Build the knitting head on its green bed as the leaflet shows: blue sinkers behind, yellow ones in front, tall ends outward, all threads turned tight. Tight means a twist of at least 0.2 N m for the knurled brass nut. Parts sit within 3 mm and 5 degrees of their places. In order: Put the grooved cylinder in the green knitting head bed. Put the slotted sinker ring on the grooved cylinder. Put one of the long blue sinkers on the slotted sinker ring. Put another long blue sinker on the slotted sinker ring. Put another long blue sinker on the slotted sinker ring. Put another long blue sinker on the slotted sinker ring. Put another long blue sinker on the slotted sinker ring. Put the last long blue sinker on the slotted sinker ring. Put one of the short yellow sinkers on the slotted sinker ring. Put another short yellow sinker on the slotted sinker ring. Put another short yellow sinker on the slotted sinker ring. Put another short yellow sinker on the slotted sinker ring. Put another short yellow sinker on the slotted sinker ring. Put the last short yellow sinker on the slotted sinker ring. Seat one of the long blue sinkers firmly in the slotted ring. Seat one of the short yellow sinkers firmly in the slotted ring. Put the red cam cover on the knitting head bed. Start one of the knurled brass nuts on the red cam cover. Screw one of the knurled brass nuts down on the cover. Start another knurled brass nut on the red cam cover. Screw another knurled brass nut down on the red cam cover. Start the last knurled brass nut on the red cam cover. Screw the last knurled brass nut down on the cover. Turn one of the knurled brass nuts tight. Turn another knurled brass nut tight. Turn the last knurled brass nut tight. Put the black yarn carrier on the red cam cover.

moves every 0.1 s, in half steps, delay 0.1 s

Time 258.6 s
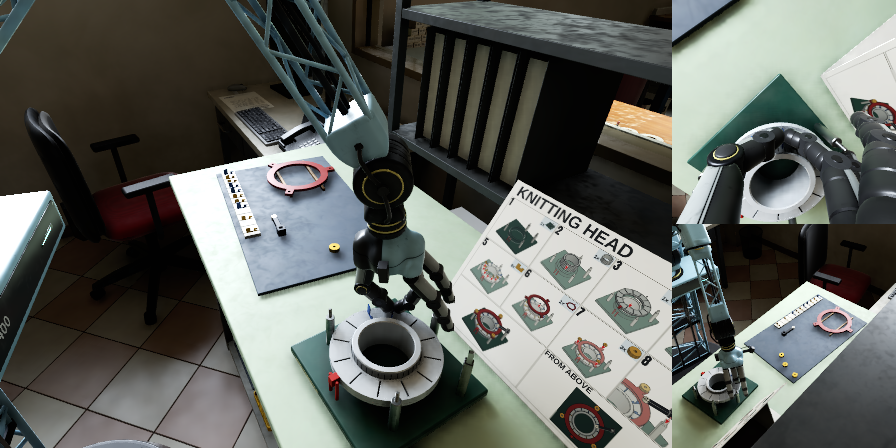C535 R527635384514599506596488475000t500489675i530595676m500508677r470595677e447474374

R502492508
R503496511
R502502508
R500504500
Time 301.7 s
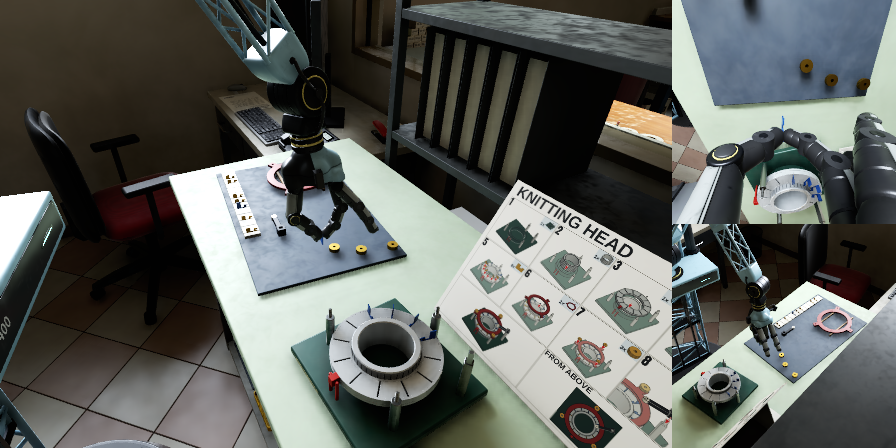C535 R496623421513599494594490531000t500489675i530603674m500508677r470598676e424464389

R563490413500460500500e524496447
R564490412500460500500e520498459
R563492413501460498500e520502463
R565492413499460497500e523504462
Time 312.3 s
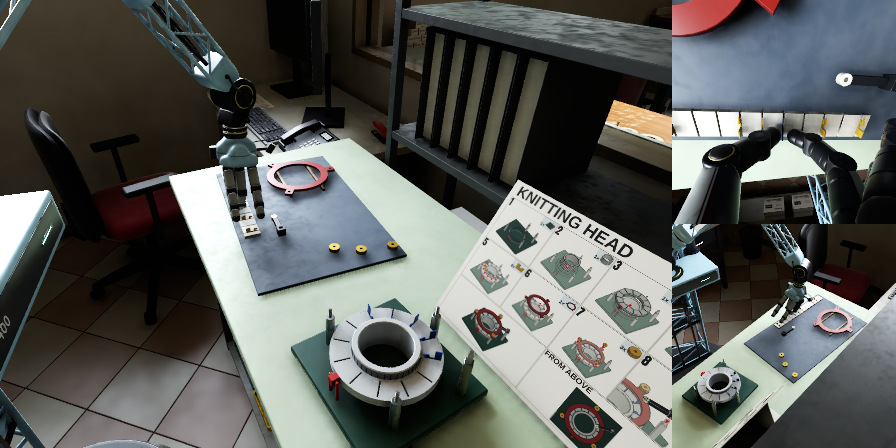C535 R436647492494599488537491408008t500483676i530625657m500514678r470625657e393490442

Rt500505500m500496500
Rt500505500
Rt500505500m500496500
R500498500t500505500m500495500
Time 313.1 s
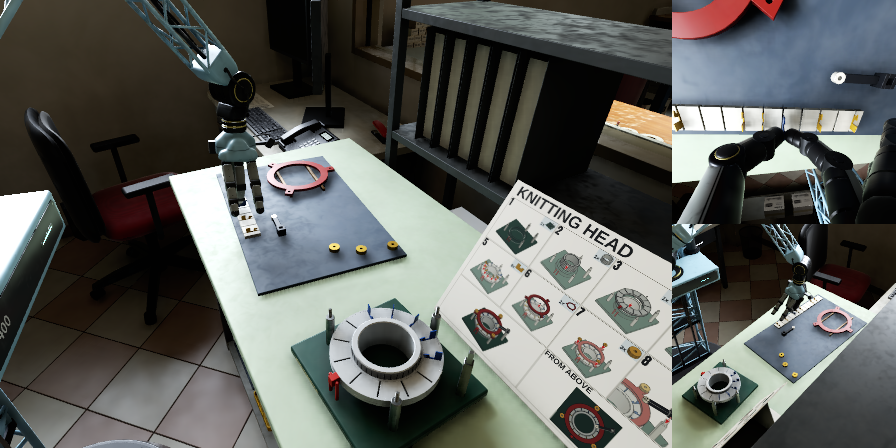C535 R436642492494599488538491408000t500489676i530624658m500510678r470624657e392487441

R530442457500484500500i500493506m500484492r500493506
R555452423500470500500t500511495i500492506m500483492r500492506
R574468397498460499500i500492506m500484493r500492506
R578480390498456499500i500492506r500492506
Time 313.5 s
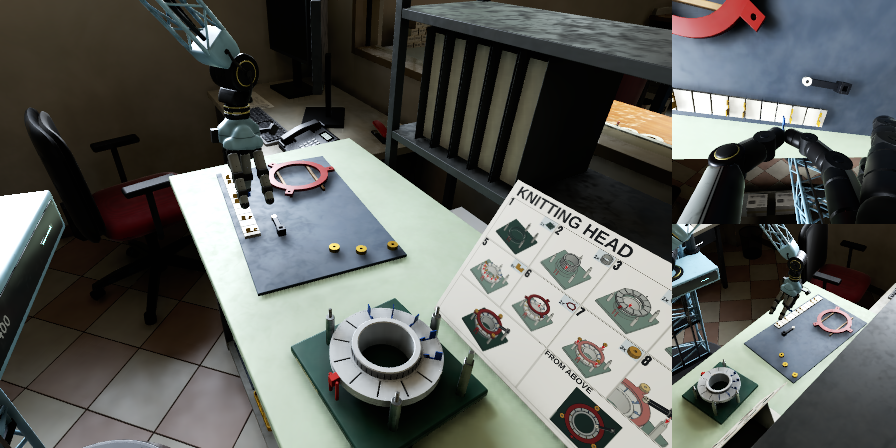C535 R444631481496599488551491414000t500490675i530615665m500509677r470615665e393478432

R576488389497454501500i500492505r500492505
R579488388497454501500
R580488386498456499500i500497502r500497502e551472435
R578488385498456499500i500496502r500495503e548472433
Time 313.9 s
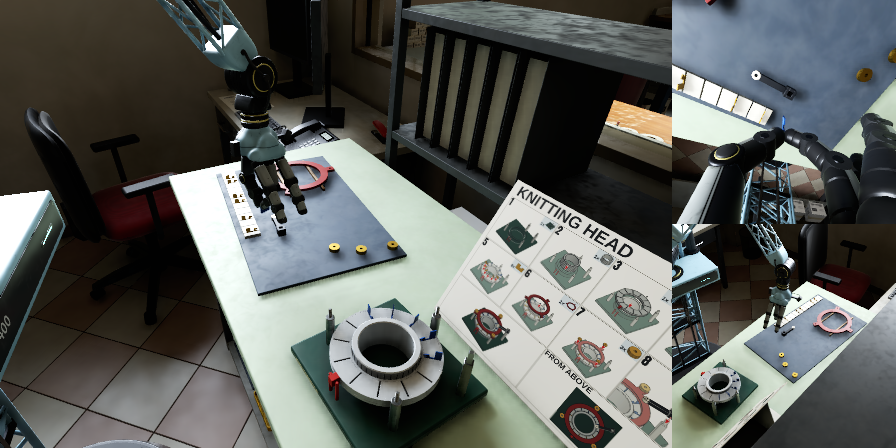C535 R460628458500599486576491435000t500490675i530606671m500509677r470606671e402471420

R579486388498456499500
R579486388500456500500i500497501r500497501
R578488390500456500500i500497502r500499501
R578488385498456499500i500496502r500498501
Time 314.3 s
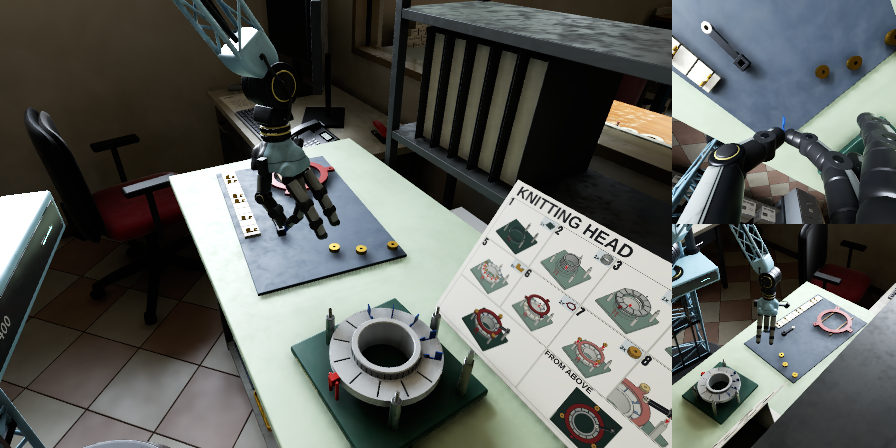C535 R476625435505599487592491462000t500490675i530602673m500509677r470602673e412466406

R578488390499456497500
R574488392499458497500i500498501r500501499
R573488394500460500500i500498500r500500499
R570488399500460500500r500499500
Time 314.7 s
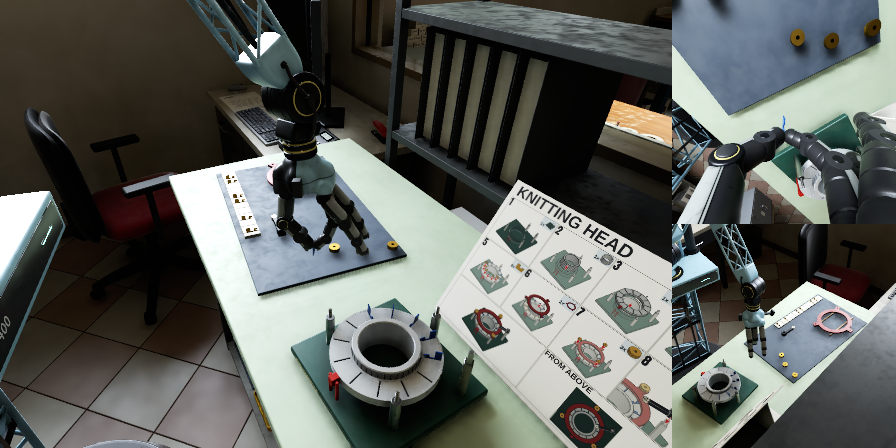C535 R492623413509599489599490492000t500490675i530599675m500509677r470601674e421463391

R568490403498462499500
R567490406499462497500i500498501r500495502
R567490406499464497500
R565490405501464498500
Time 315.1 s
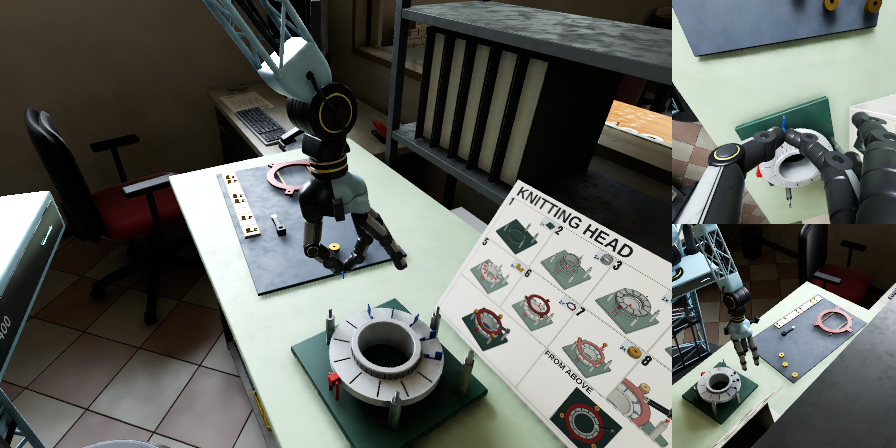C535 R506621393512599492597489520000t500490675i530596675m500509677r470598675e428462377

R561490408500464500500
R563490409500464500500
R565490410500466500500
R563492409501466498500
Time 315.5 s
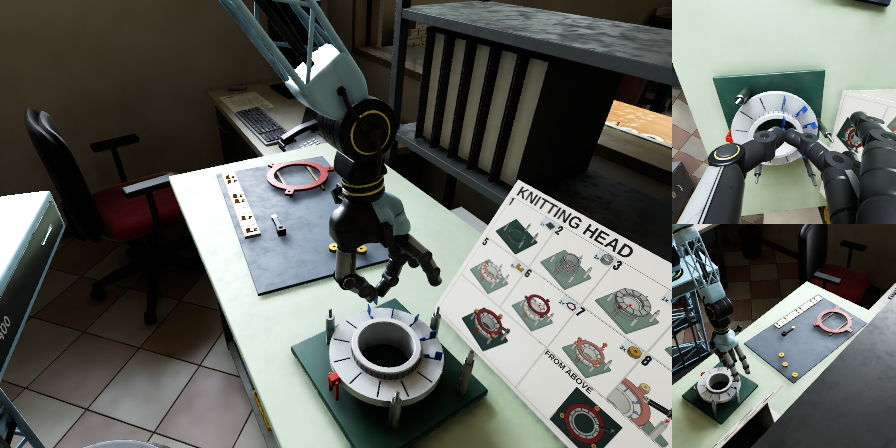C535 R519619374514599495589490544000t500490675i530595676m500509677r470596676e435462361

R564494407501464498500
R564496407501464498500
R558520418500468500500
R546548436500474500500
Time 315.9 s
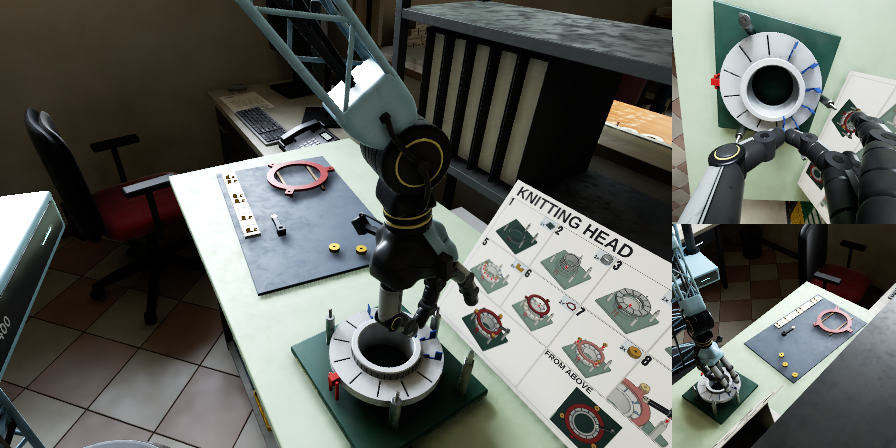C535 R532618356515599500575489565000t500490675i530595676m500509677r470596676e441466344

R527562462501484498500
R511554483
R499532497
hold
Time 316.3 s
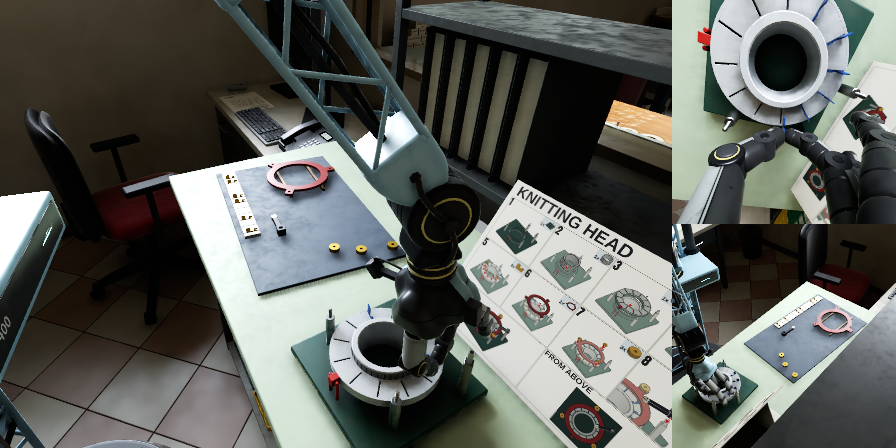C535 R537629349515599502568489572000t500490675i530595676m500509677r470596676e450474336

R500502500
hold
hold
R497504501
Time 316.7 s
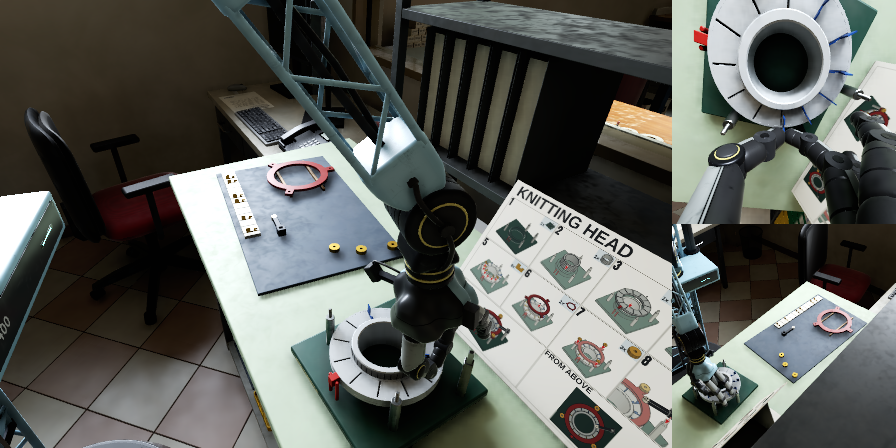C535 R537630349515599501569488572000t500490675i530595676m500509677r470596676e450474336

R496508498
R496512498499498502500
R498510499
R500508500
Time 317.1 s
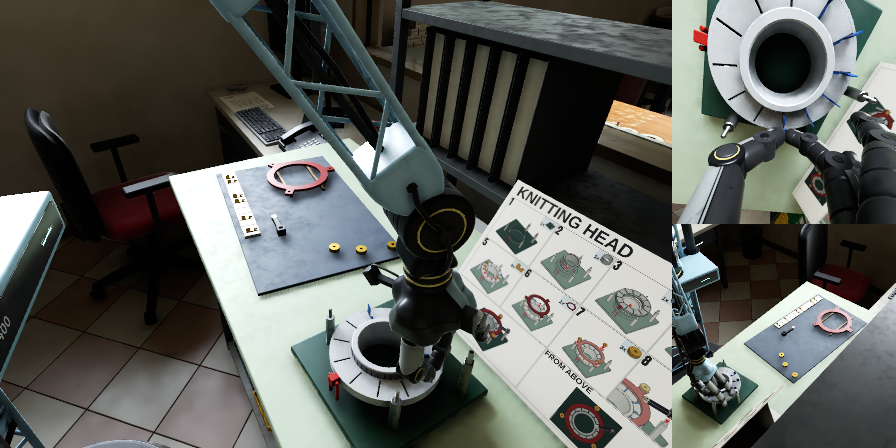C535 R536632348515599501568489572000t500490675i530595676m500509677r470596676e451475336

R500506500
R500506500
R500506500
R498508499
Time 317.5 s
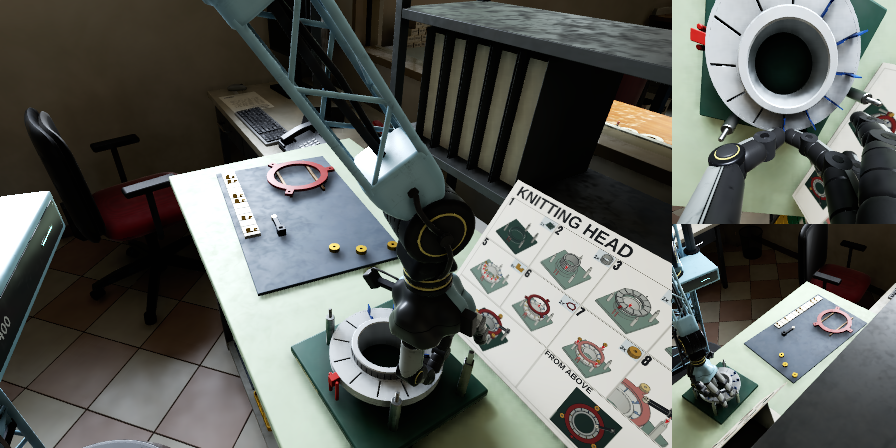C535 R536633348515599501568489572000t500490675i530595676m500509677r470596676e452476336

R498512499
R499510502
R499506502
hold
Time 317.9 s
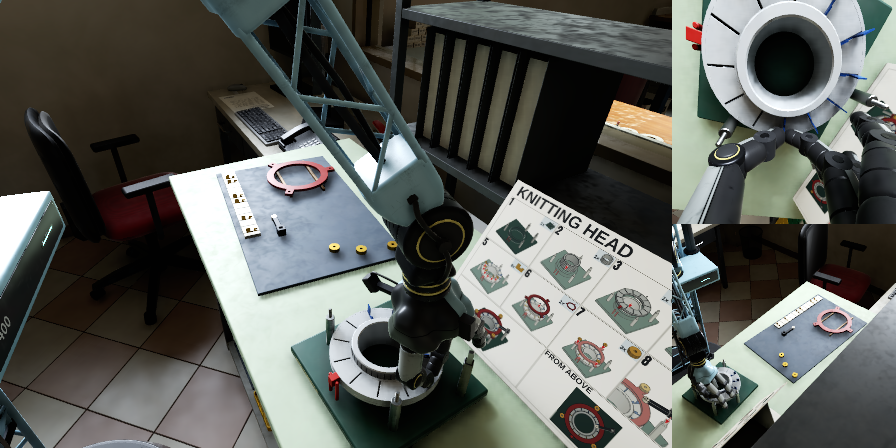C535 R536635349515599501568489572000t500490675i530595676m500509677r470596676e453477336

hold
hold
hold
hold
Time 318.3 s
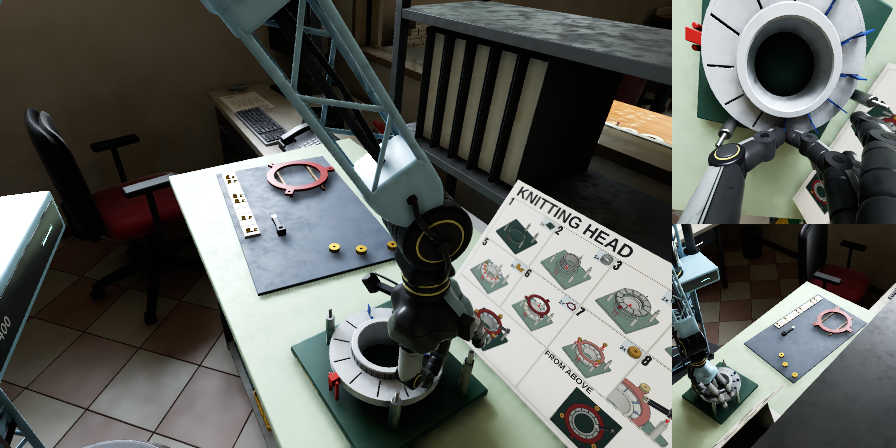C535 R536635349515599501568489572000t500490675i530595676m500509677r470596676e453477336

hold
hold
Rt500506498m500490496
Rt500501500m500499500
Rt500499500m500501500
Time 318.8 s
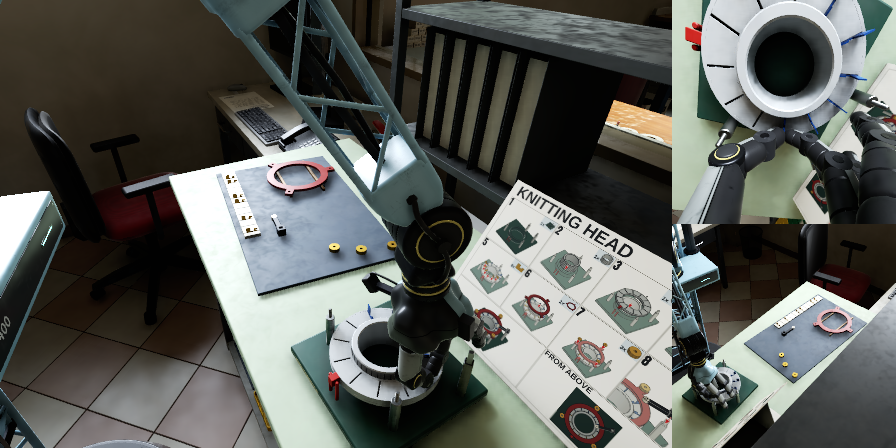C535 R536635349515599501568489572000t500490675i530595676m500510677r470596676e453477336

hold
Rt500499499m500500499
Rt500498500m500500499
Rt500496500m500502500
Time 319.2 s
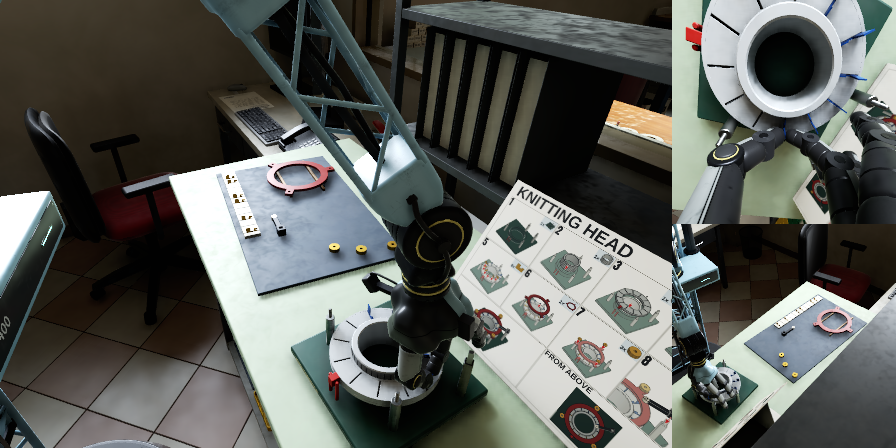C535 R536635349515599501568489572000t500489675i530595676m500512678r470596676e453477336

Rm500503500
Rt500496500m500502500
Rm500500499
R500492500m500499500
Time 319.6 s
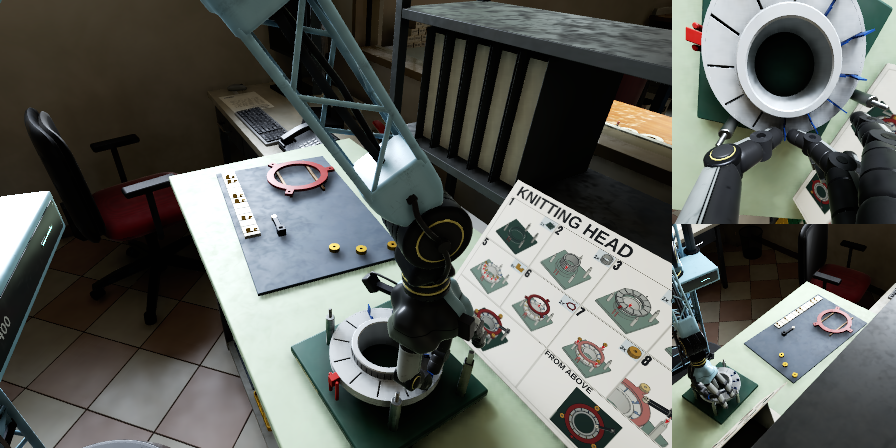C535 R536635349515599501568489572005t500486675i530595676m500514677r470596676e453477336

R500472500
R498450504i500510495r500510495
R493438508500498500500i500519490m500501501r500517491
R479448527500492500500i500523486r500517490
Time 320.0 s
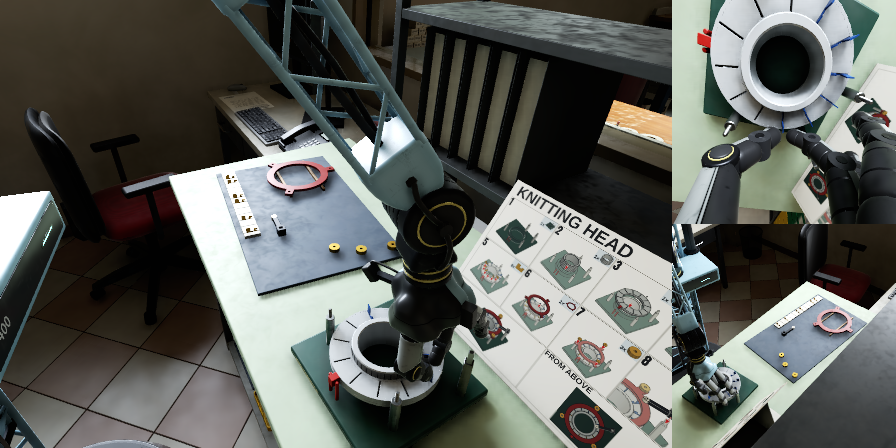C535 R536628349515599501568489572006t500484675i530599674m500513677r470600674e450474336

R452468558501484503500t500499501r500516489
R432488588500476504500r500513490
R422502603497472505500i500505496r500510492
R420510607497470505500r500506495
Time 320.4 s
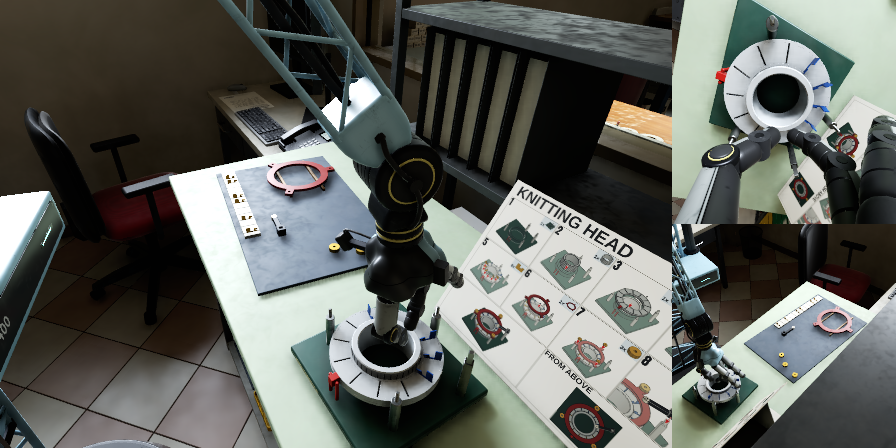C535 R526623362513599503558490581008t500483676i530616664m500514678r470620661e443468339

R418514606499470506500i500505496r500503497
R419512604500470504500i500505496
R419512604500470504500i500504496r500501499
R418512606497470505500
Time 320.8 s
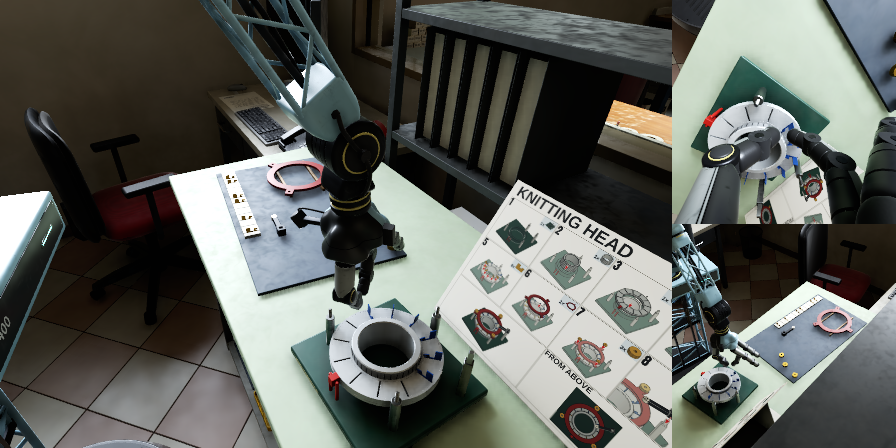C535 R509625384510599504540492591008t500483676i530622660m500514678r470624657e439464349

R418514606497470505500i500504497
R419514604498470504500i500505496
R419512604498470504500i500504496
R421512605498470504500i500501499
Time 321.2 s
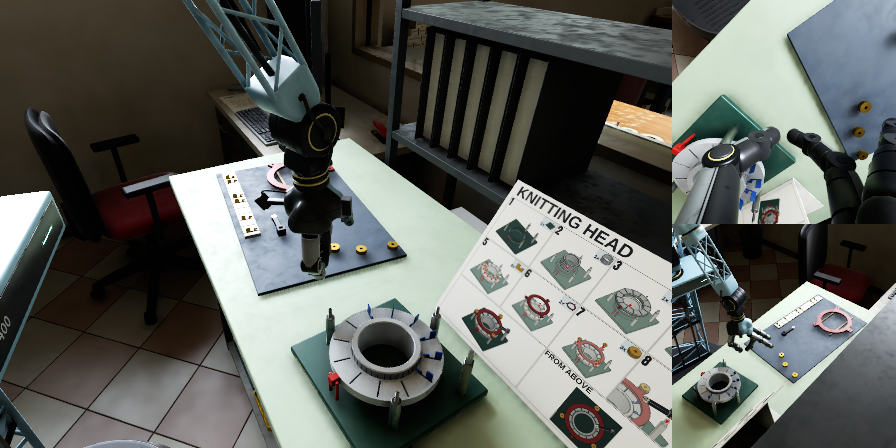C535 R492628405507600504520495598008t500483676i530625657m500514678r470624657e437463360

R418512606497470505500i500501499
R418512606497472505500
R419512604498472504500
R418512606498470504500i500502498
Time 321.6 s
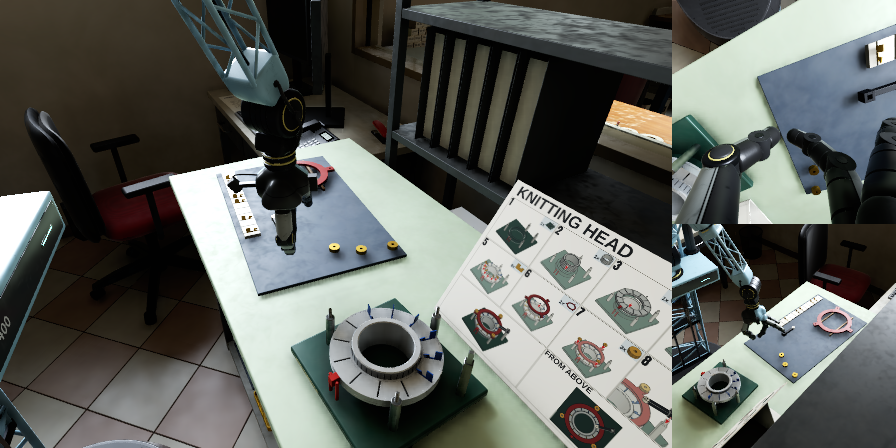C535 R476630427503600502500498600008t500483676i530623658m500514678r470624657e434464373

R418512606496470503500
R421512605496470503500
R421514605496470503500
R425518596499472502500
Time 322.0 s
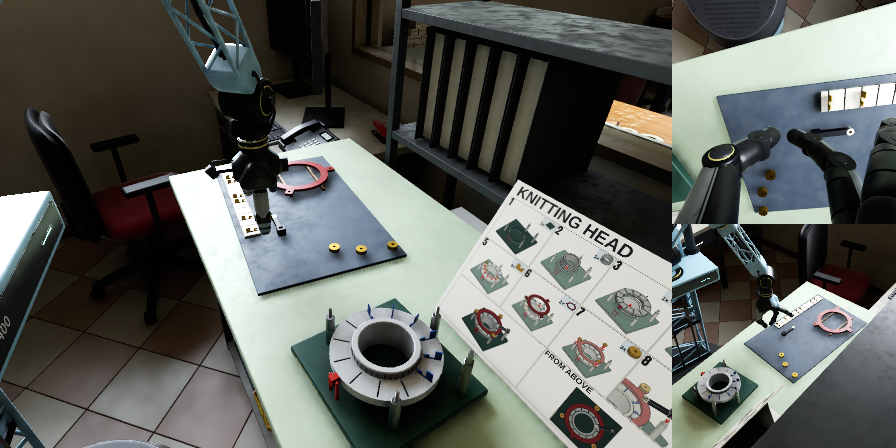C535 R459633448501600500478501598008t500483676i530623659m500514678r470624657e432468387

R436528581499476502500
R453536557499484502500
R477540531500492500500
R493532510
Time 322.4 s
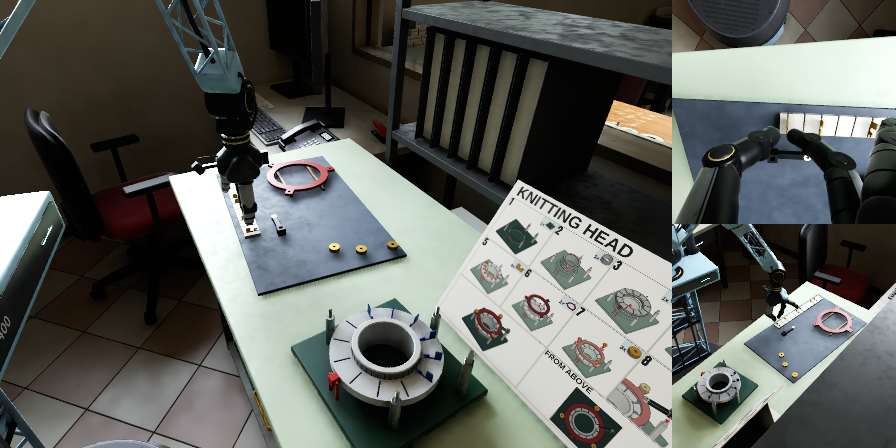C535 R447639463500600498464502593008t500483676i530623659m500514678r470624657e431473400

R500516500
R500504500i500503497
hold
hold
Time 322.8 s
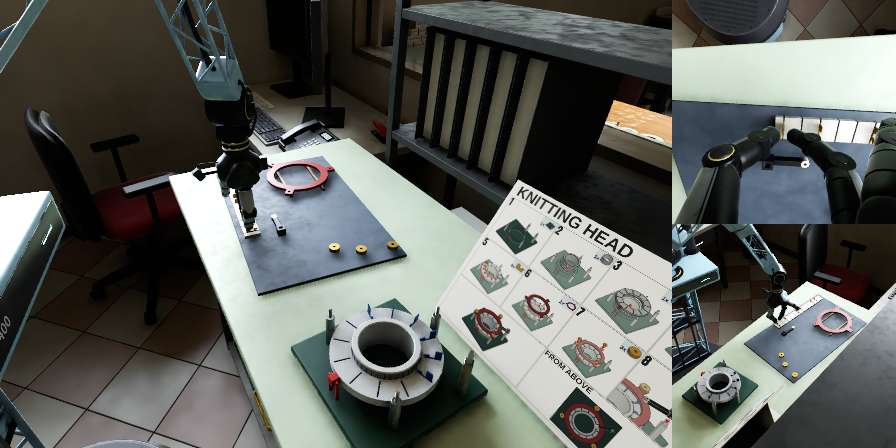C535 R447642464501600499464502593008t500483676i530623659m500514678r470624657e432476403

R501510498
R499522497
R498528499499498502500
R498524499
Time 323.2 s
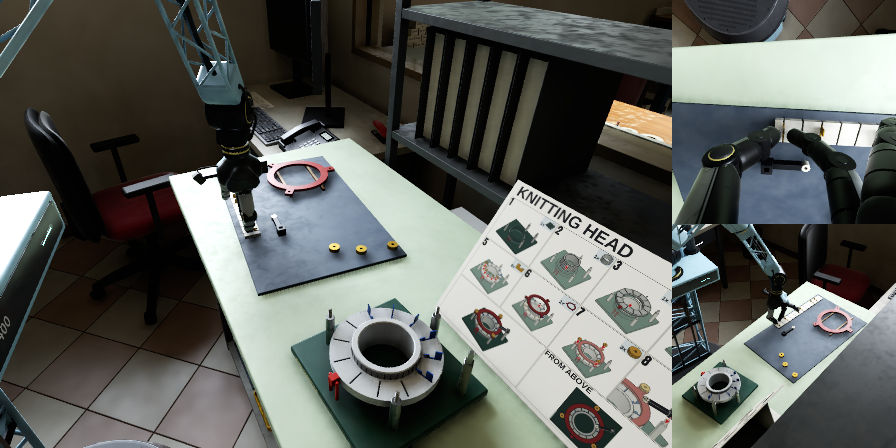C535 R447645464501600499463501593008t500483676i530622659m500514678r470624657e432477405

R501512498
hold
R500500500m500501500
hold
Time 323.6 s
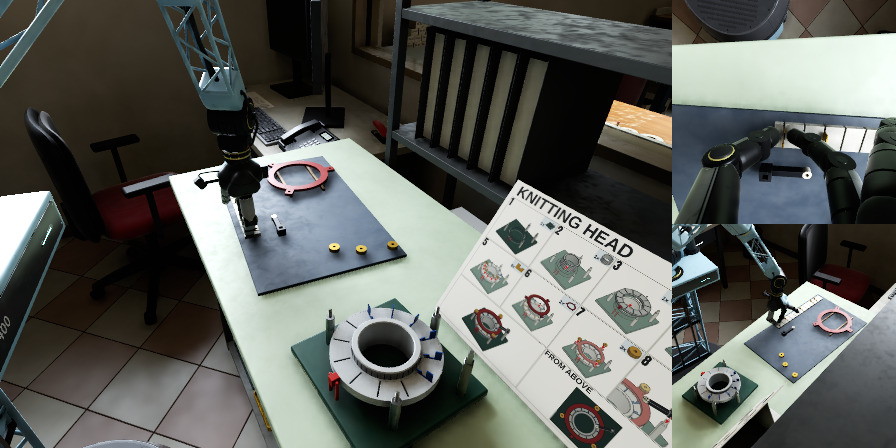C535 R447648464500600498463502593008t500483676i530622659m500514678r470624657e434479406

Rt500502500i500502498m500498500
Rt500506500m500495500
hold
Rt500506500i500503497m500495500
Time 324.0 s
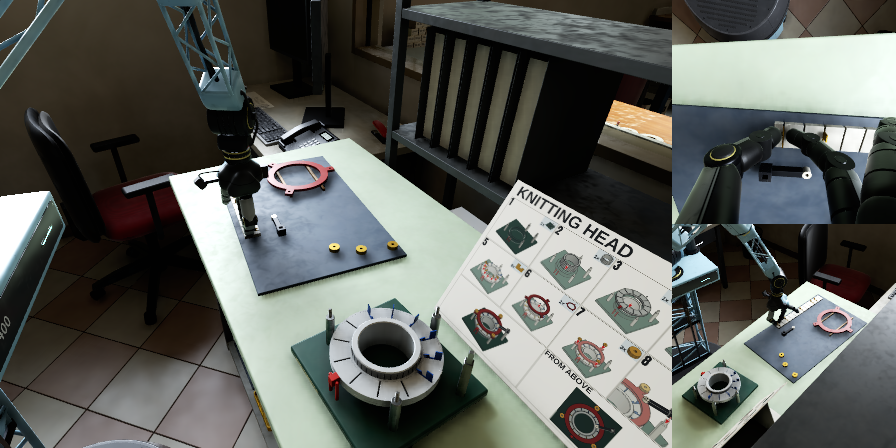C535 R447648464500600498463502593003t500486676i530622660m500512678r470624657e434479406

R500496500t500502499m500498499
R500478500t500506497i500501499m500492496r500497503
R500458500t500509495i500497502m500485493r500494505
R502440496t500511495i500494505m500483492r500493506
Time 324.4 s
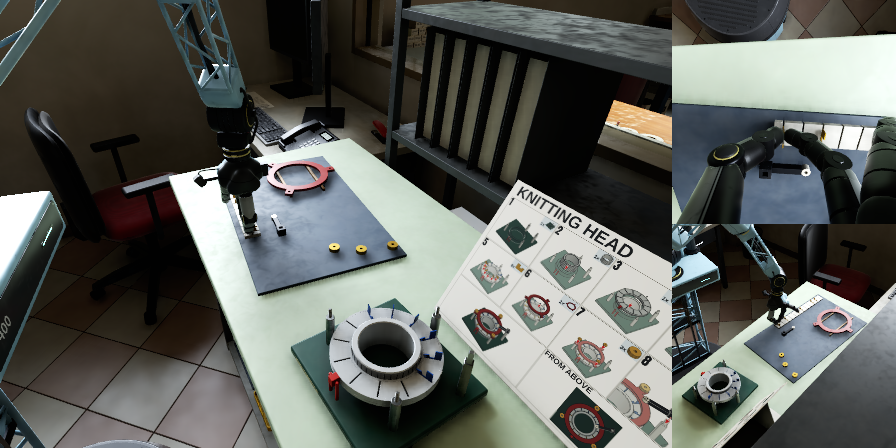C535 R447645464500600498463501593000t500488676i530620661m500509678r470623658e433478405

R506432489500498500500i500493506r500492506
R524426465500488500500i500495504r500492506
R542426434500478500500i500495503r500492506
R561446408499470502500i500496503r500492505
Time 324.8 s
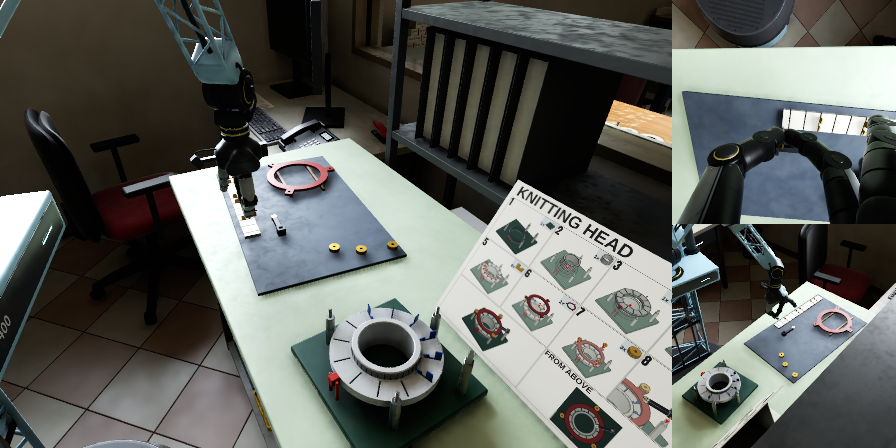C535 R450631459501600499458502591000t500489675i530612668m500509677r470614665e430470396

R569474398499466502500i500496502r500492505
R572492396499464502500i500495503r500492505
R570494395500462500500i500498501r500492505
R571490393500462500500r500492505
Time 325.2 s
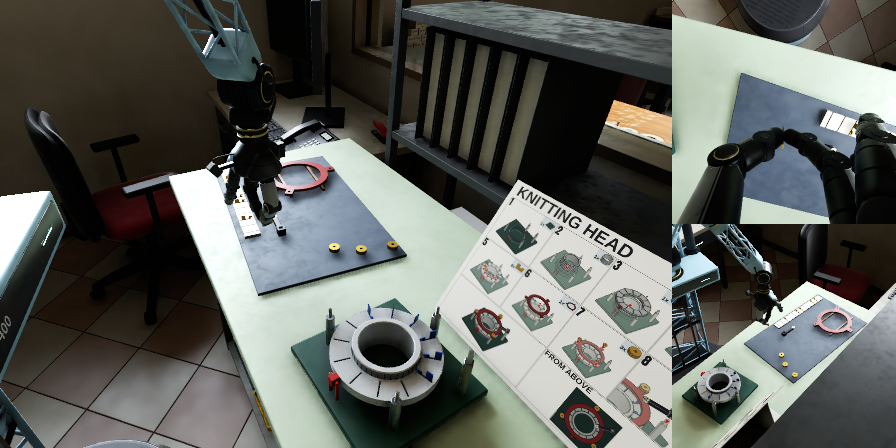C535 R463625439500600499437501578000t500489675i530603674m500509677r470605671e433465377

R572490393500464500500r500493504
R571492395499464502500
R571492395500464500500
R571492395500464500500
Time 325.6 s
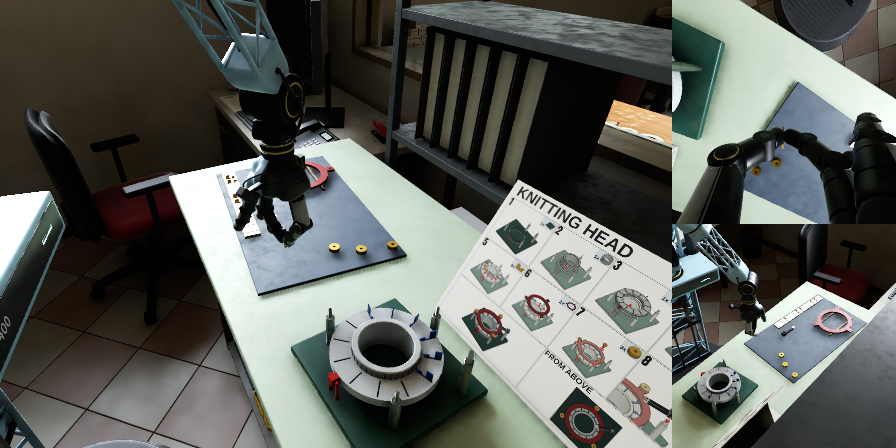C535 R478623417500600500419500558000t500489675i530603674m500509677r470597676e438464358

R572492391500464500500
R573492390498462499500
R576492389498462499500e515518406
R577492387500460500500e514522403
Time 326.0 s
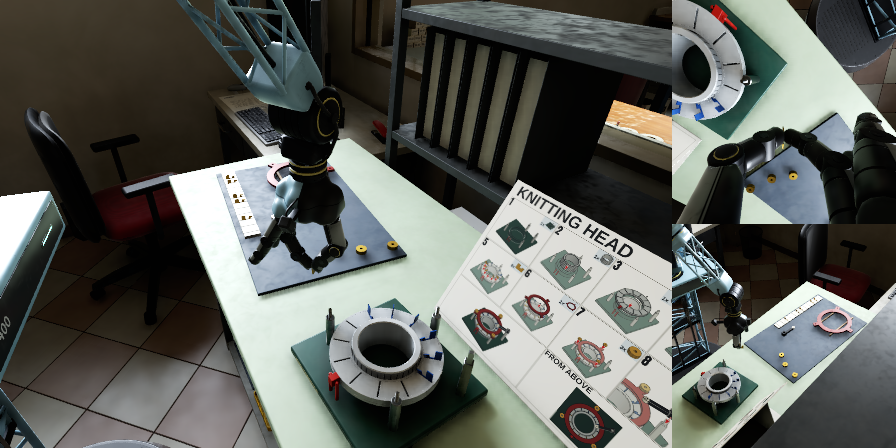C535 R492622395500600500406500535000t500489675i530603674m500509677r470597676e441466340

R579492383500460500500e509524403
R579490384500460500500
R578490385500460500500
R578492385500460500500
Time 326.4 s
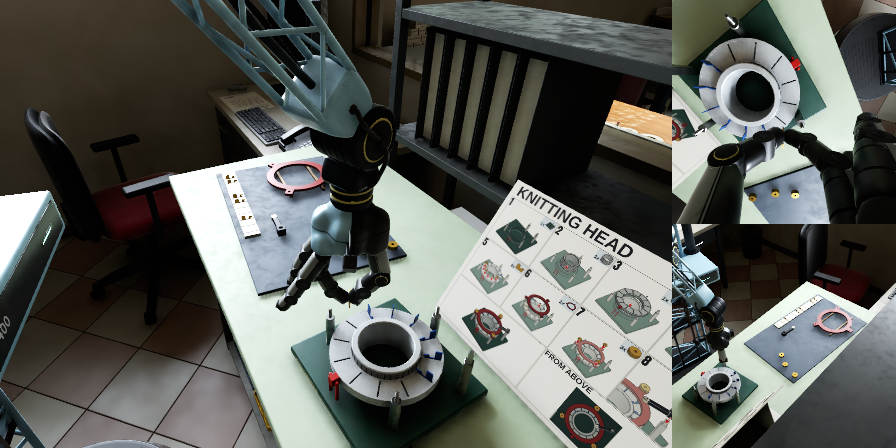C535 R508620372500600500400500507000t500489675i530603674m500509677r470597676e443471320

R578496385498460499500
R572504391498464499500
R557532415500470500500
R540558440500480500500
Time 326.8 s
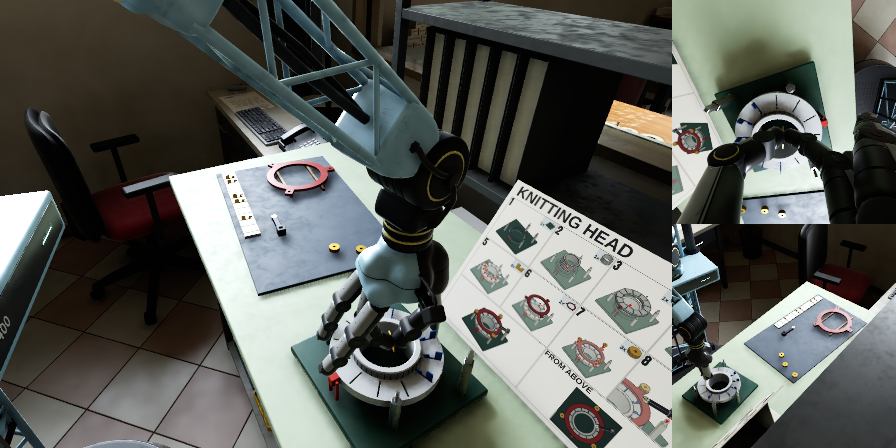C535 R523620349499600500402499479000t500489675i530603674m500509677r470597676e445479303

R521562470499490497500
R508548493499496497500
R498524504
hold
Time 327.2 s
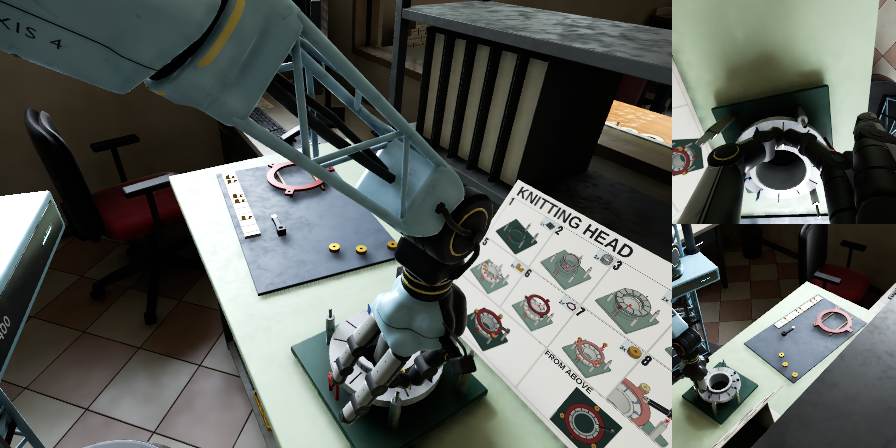C535 R527631343499600501404499472000t500489675i530603674m500509677r470597676e450488297

hold
hold
hold
R500502500
R500506500
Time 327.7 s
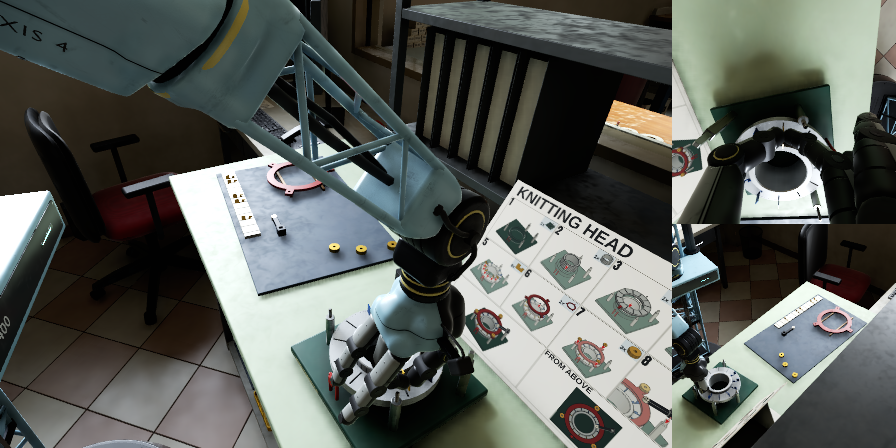C535 R527631343500600500404500472000t500489675i530603674m500509677r470597676e451488298

R498510499
R498510499
R498508499
R500508500
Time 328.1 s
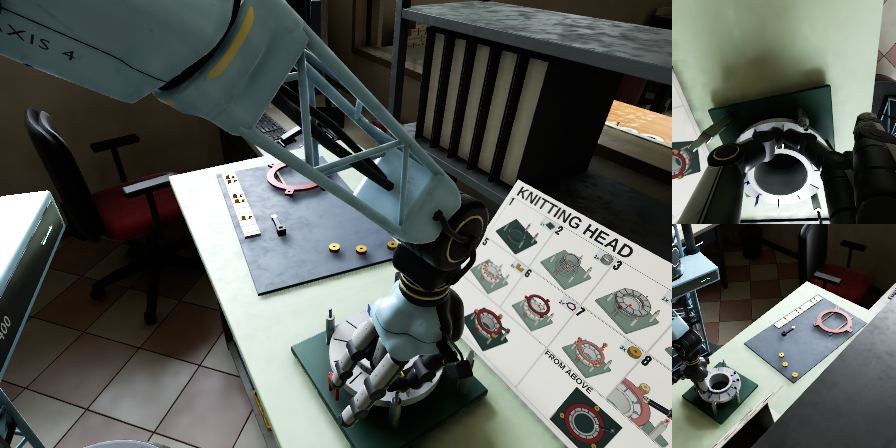C535 R527633343500600500404500472000t500489675i530603674m500509677r470597676e451489297

R500508500
R500506500
R500508500
R502510501
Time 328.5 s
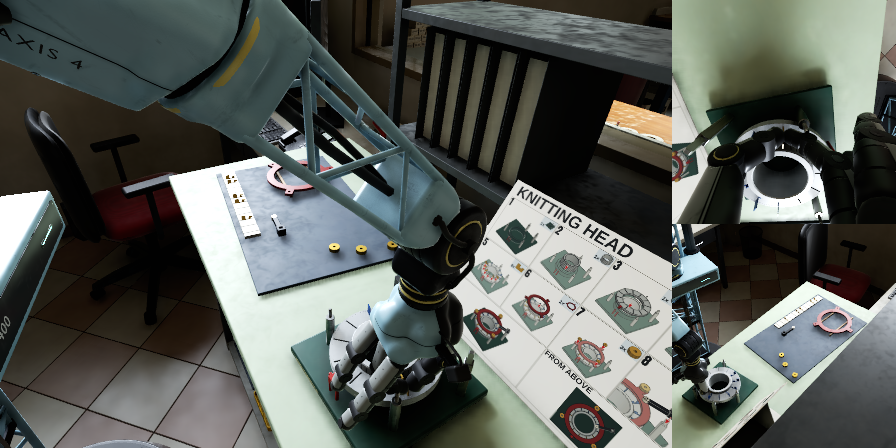C535 R527634343500600500404500472000t500489675i530603674m500509677r470597676e452489298

R502510501
hold
hold
hold
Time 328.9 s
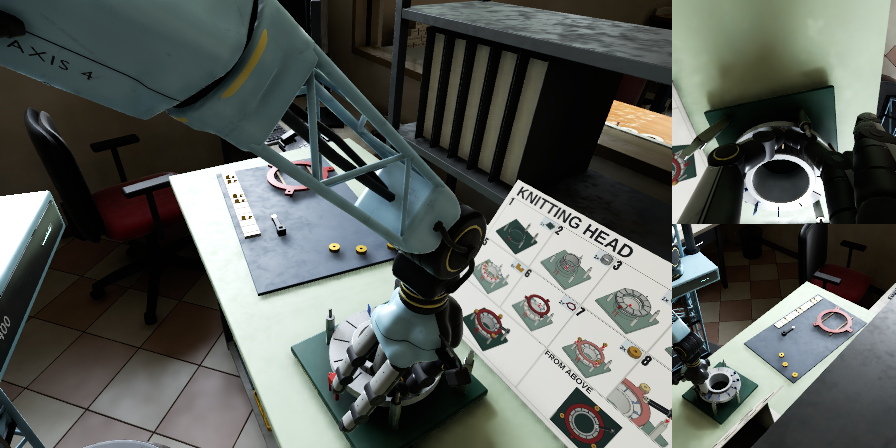C535 R527636343500600500404500472000t500489675i530603674m500509677r470597676e453490298

hold
hold
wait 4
Rt500508497m500486494
Rt500506497m500489495
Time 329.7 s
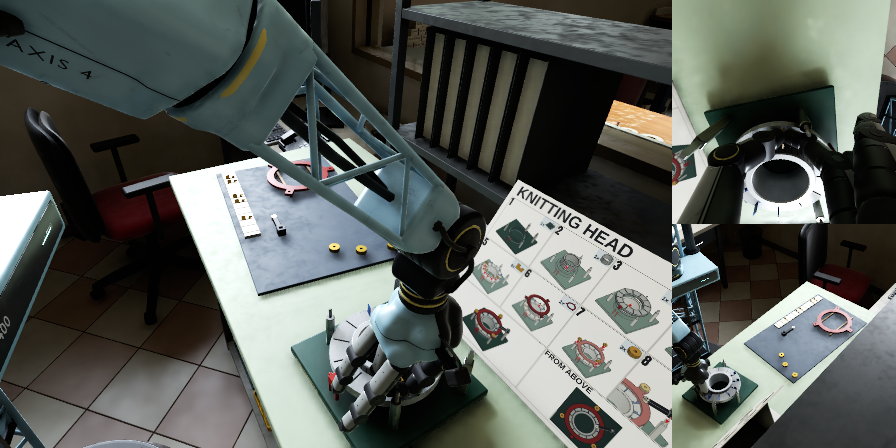C535 R527636343500600500404500472000t500489675i530603674m500509677r470597676e453490298

Rt500505498m500491496
Rt500504498m500493497
Rt500503499i500506496m500494498r500500499
Ri500507495m500494498r500502499
Rt500502499i500508494m500495498r500504497
Ri500509494r500506497
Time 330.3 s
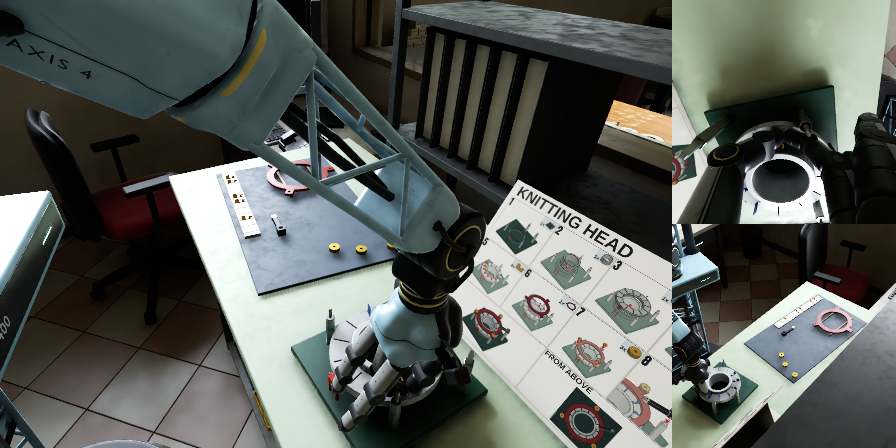C535 R527636343500600500404500472000t500489675i530604673m500509678r470598675e453490298

Ri500506496m500495498r500505497
R500500500t500501499i500503498m500498499r500501500
Rt500501500i500497502m500501500r500497502
Rt500499500
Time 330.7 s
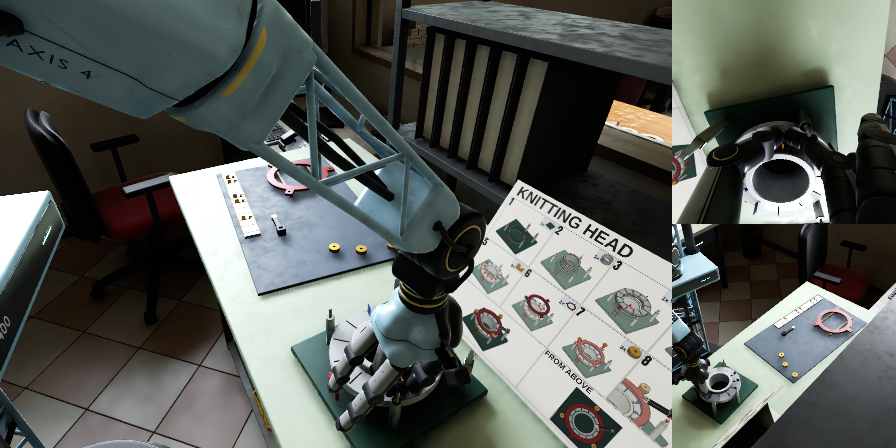C535 R527636343500600500404500472000t500488675i530606672m500510678r470602673e453490298

Rm500501500
Rt500498500m500501500
Rt500497500i500502498m500502500r500502499
Rt500496500m500503500
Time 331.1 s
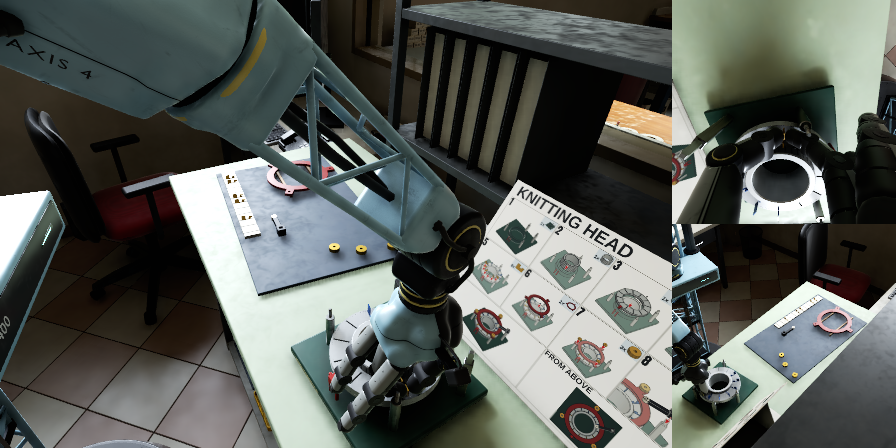C535 R527636343500600500404500472001t500487675i530604673m500512678r470599675e453490298

Rt500496500
hold
Rt500497500r500501499
R500484500t500498500
R500464500t500499500
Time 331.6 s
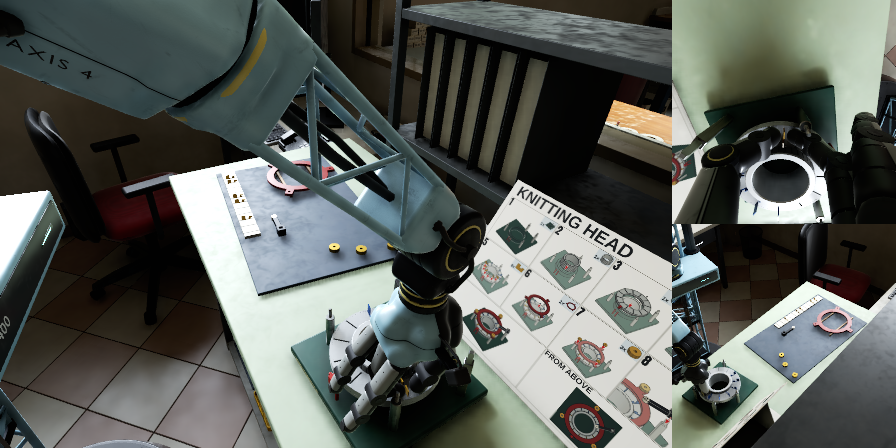C535 R527636343500600500404500472008t500483675i530600675m500514678r470601674e453490298

R499444502t500501500i500508495r500509495
R495436504500502500500i500514491r500515491
R481436531500510500500i500521485r500518488
R459444564500520500500i500515489r500514490
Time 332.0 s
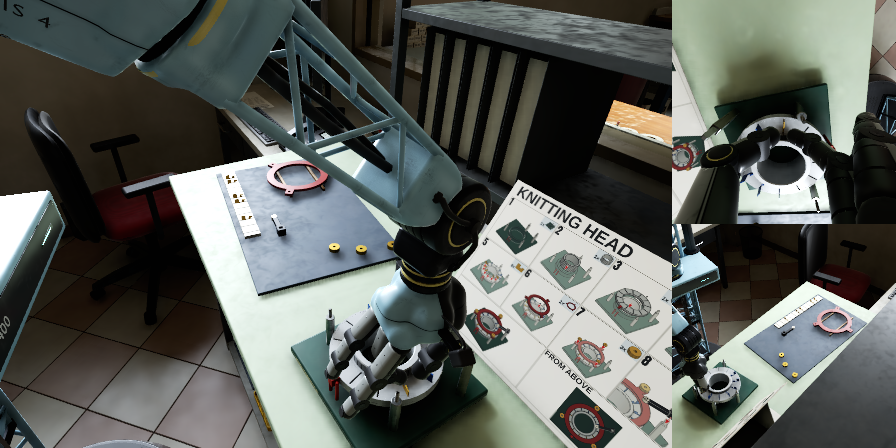C535 R527626344500600500404500473008t500483675i530604673m500514678r470608669e448485298

R439466596500528500500i500508494r500509492
R429492610500534500500i500505496r500505495
R427512613500536500500i500505496r500503497
R427516613502536501500i500505496
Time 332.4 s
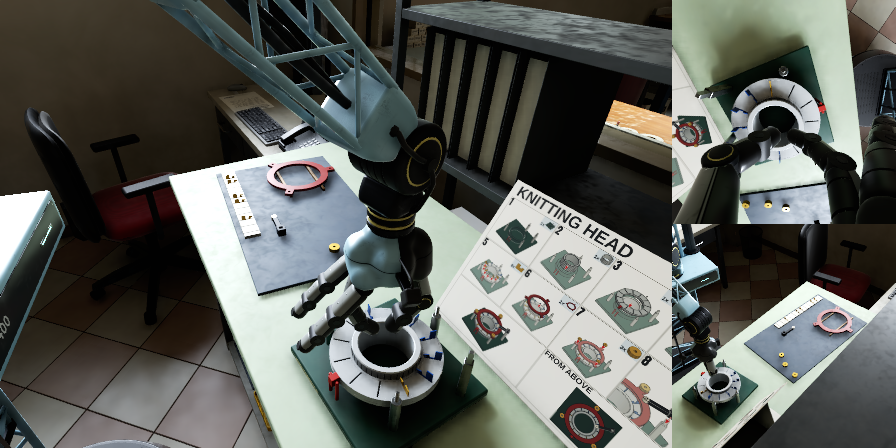C535 R516619360501600500400501491008t500483675i530617663m500514678r470622659e443475310

R426514615502534501500i500505495r500502499
R426514612500534500500
R426514615500534500500i500504496
R427514615500536500500
